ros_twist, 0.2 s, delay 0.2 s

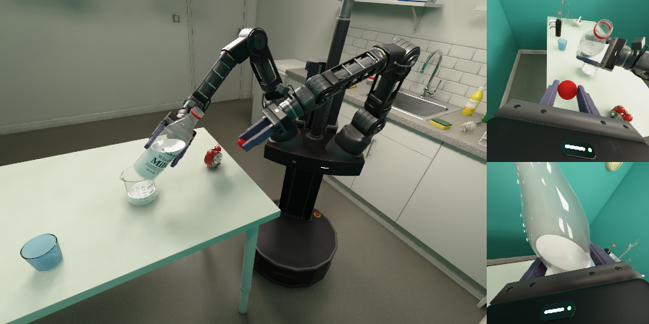R 603 -478 1098, 98 3 -21, 16 -74 66, 82. L 520 -241 1142, 42 -69 -59, -87 -49 -5, 42. Camera 1156 -100 1516, -80 -18 -57, -26 96 6

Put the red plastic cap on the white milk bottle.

right_twist: {linear: {x: 0.008, y: 0.145, z: -0.107}, angular: {x: 0.12, y: -0.04, z: 0.15}}
right_gripper: {position: 0.077}
left_twist: {linear: {x: -0.026, y: -0.012, z: 0.051}, angular: {x: -0.05, y: -0.24, z: -0.19}}
left_gripper: {position: 0.038}
